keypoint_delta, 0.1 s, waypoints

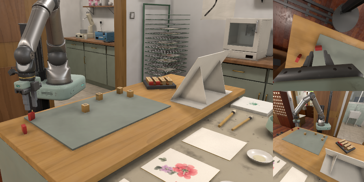R -460 392 998, 0 100 0, 31 0 95, 35. Base. Camera 468, 0 30 95, 100 -1 0

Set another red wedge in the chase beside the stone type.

R500508500498500493502500507 B500500500
